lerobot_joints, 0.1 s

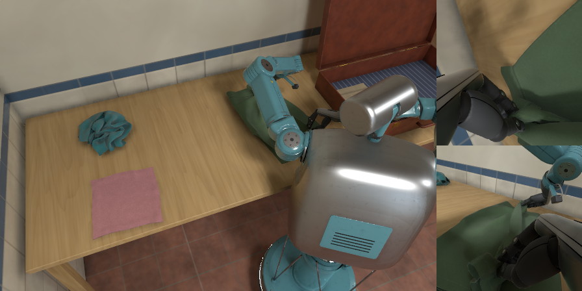R joints 108 16 -104 116 -134 27 -90, 391 155 62, -32 49 -81, 67 72 17, 0, tips 13 37 124, 21 48 125, 6 50 126. L joints -52 145 47 82 72 -86 36, 596 419 56, -45 67 -59, -89 -26 38, 0, tips 16 -35 125, 21 -50 125, 4 -50 125. Torso joints 157. Base. Camera -622 302 1115, 61 15 -78, 25 -97 0
{"right_j1.pos": 108.3, "right_j2.pos": 15.7, "right_j3.pos": -103.9, "right_j4.pos": 116.3, "right_j5.pos": -133.8, "right_j6.pos": 27.5, "right_j7.pos": -90.1, "right_grip.pos": 0, "right_thumb_x.pos": 13.0, "right_thumb_y.pos": 36.8, "right_thumb_z.pos": 123.7, "right_index_x.pos": 21.3, "right_index_y.pos": 48.2, "right_index_z.pos": 124.9, "right_middle_x.pos": 6.2, "right_middle_y.pos": 50.3, "right_middle_z.pos": 126.4, "left_j1.pos": -52.4, "left_j2.pos": 145.0, "left_j3.pos": 47.3, "left_j4.pos": 81.8, "left_j5.pos": 71.7, "left_j6.pos": -85.8, "left_j7.pos": 36.0, "left_grip.pos": 0, "left_thumb_x.pos": 16.1, "left_thumb_y.pos": -34.9, "left_thumb_z.pos": 124.8, "left_index_x.pos": 21.4, "left_index_y.pos": -49.9, "left_index_z.pos": 125.5, "left_middle_x.pos": 3.8, "left_middle_y.pos": -50.3, "left_middle_z.pos": 124.6, "t1.pos": 157.2, "forward.pos": 0.0, "left.pos": 0.0, "turn_left.pos": 0.0}

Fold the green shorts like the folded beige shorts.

{"right_j1.pos": 109.2, "right_j2.pos": 16.4, "right_j3.pos": -104.2, "right_j4.pos": 116.8, "right_j5.pos": -133.3, "right_j6.pos": 27.5, "right_j7.pos": -90.6, "right_grip.pos": 62, "right_thumb_x.pos": 15.0, "right_thumb_y.pos": 3.8, "right_thumb_z.pos": 124.7, "right_index_x.pos": 22.3, "right_index_y.pos": 87.2, "right_index_z.pos": 125.9, "right_middle_x.pos": 4.2, "right_middle_y.pos": 89.3, "right_middle_z.pos": 125.4, "left_j1.pos": -52.7, "left_j2.pos": 145.8, "left_j3.pos": 47.6, "left_j4.pos": 80.4, "left_j5.pos": 72.1, "left_j6.pos": -85.7, "left_j7.pos": 35.3, "left_grip.pos": 60, "left_thumb_x.pos": 15.1, "left_thumb_y.pos": -4.9, "left_thumb_z.pos": 124.8, "left_index_x.pos": 21.4, "left_index_y.pos": -88.9, "left_index_z.pos": 126.5, "left_middle_x.pos": 3.8, "left_middle_y.pos": -84.3, "left_middle_z.pos": 126.7, "t1.pos": 157.2, "forward.pos": 0.0, "left.pos": -0.2, "turn_left.pos": 0.0}
